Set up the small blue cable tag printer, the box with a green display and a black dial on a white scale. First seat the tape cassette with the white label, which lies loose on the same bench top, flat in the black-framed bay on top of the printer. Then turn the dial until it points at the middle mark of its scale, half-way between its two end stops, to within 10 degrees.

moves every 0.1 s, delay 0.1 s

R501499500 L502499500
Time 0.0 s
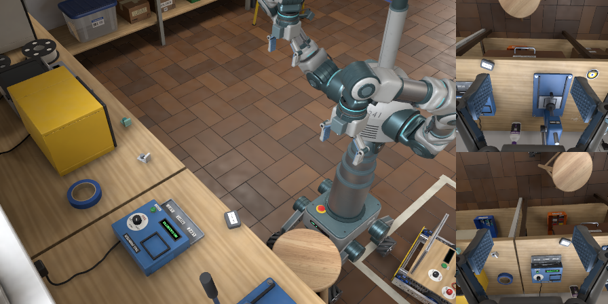C546 R544685535500600499564500423096e539670606 L572688435500600500564500423096e644664454

B500503506
B501509521
R503498499 B501516537
L505500495 B501520544
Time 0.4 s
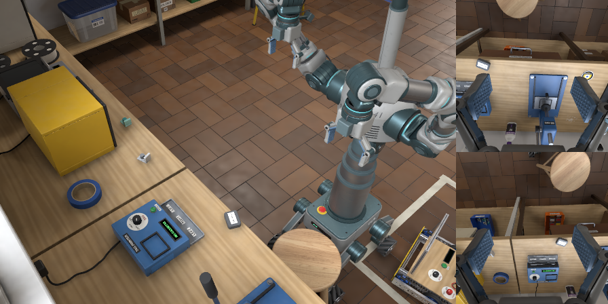C546 R544685533500600499566499425096e539670602 L575687434501600499566499425096e647664453

B501518539
B501510523
B497500512
B490490517
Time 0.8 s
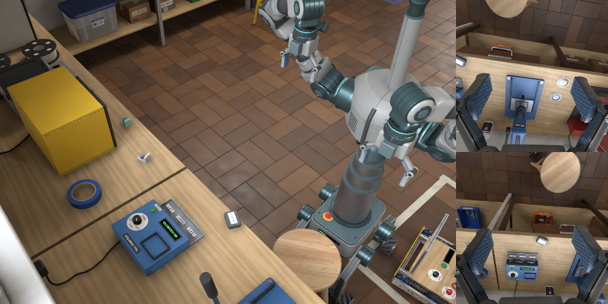C546 R554685513499600501573501432096e539669585 L596688418499600501574501432096e662664448

B482482532
B475476548
B470472559
B466469567
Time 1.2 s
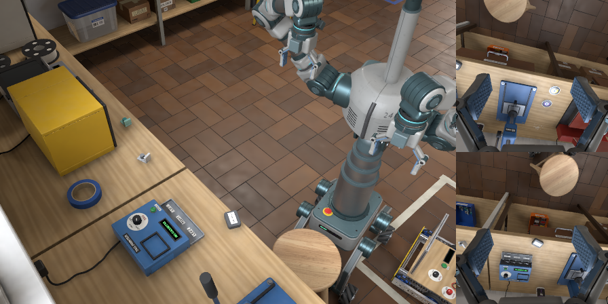C546 R554685518500600499580499441096e534671586 L606688428501600500581499441096e669663461

B465469570
B465469570
B468470564
B472474556
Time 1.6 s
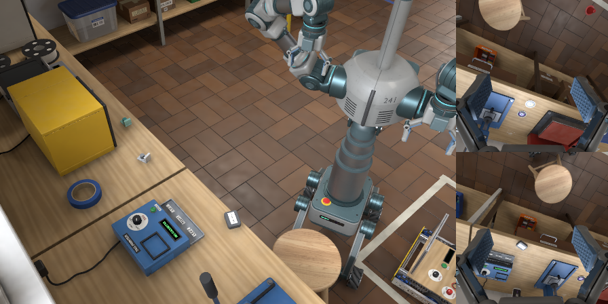C546 R562685520500600500591500458096e528670582 L631688443500600500591500459096e685664487

B478480544
B485487529
B493494513
B500494505
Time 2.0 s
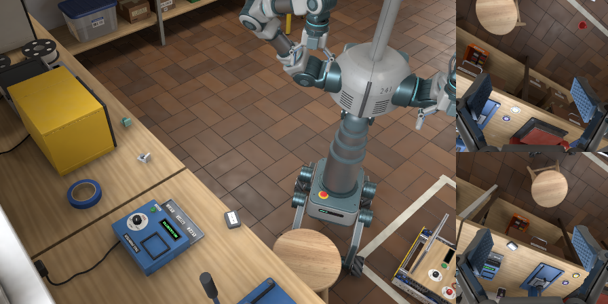C546 R564685523500600499595499469096e523670579 L641687454501600500595499470096e692664507

B504487507
B506477514
B507466521
B509456526
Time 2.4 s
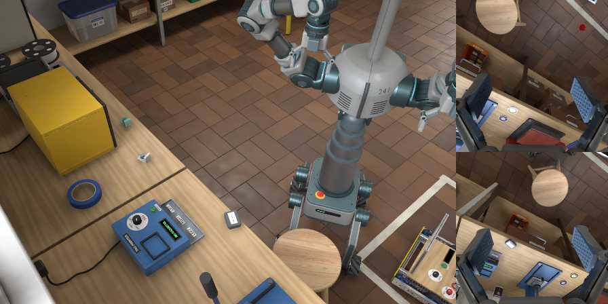C546 R562685520499600500596501472096e518670577 L642688453500600500596501473096e689664509

B512448531
B514442535
B515439539
B515437541
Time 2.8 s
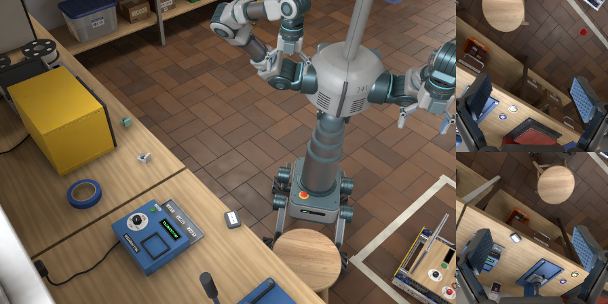C546 R542685516500600499598500481096e496671569 L628688457501600500598499482096e672663516

B516436541
B516435541
B516436540
B515439538
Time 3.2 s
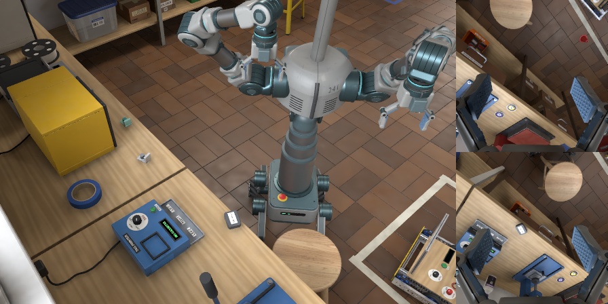C546 R526685507500600499600500492096e472670553 L617688459500600500600500493096e653664523

B514444535
B512450531
B509458526
B507467521
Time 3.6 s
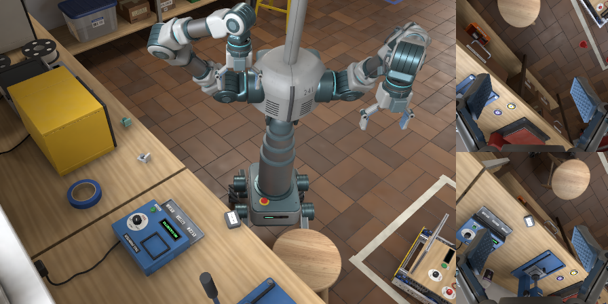C546 R506685496501600500600499504096e451670537 L603688458501600500600499504096e635664526

B505478515
B503488508
hold
hold
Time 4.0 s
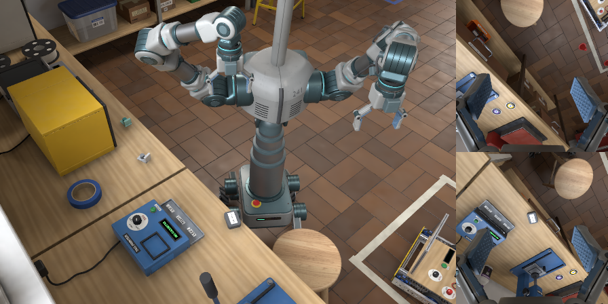C546 R502685492501600500600499508096e444669529 L600688458501600500600499508096e628664528

hold
hold
hold
hold
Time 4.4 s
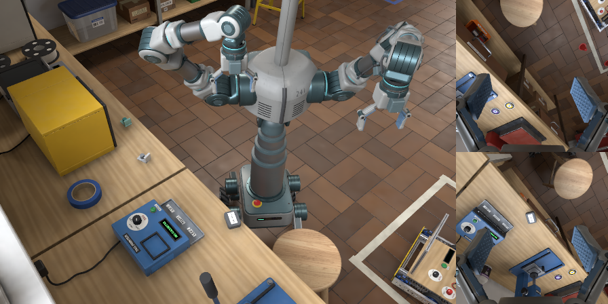C546 R504685493500600499600500508096e444669529 L602688458500600500600500508096e628664528

hold
hold
hold
hold
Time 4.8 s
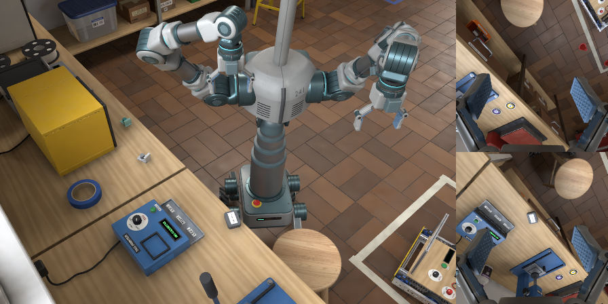C546 R502685492500600500600500508096e442670529 L600688458501600500600499508096e626664528

R501508495500506500496e498505492
R501518489500512500500e496510486
R501528482500516501500
R502534477500518501500
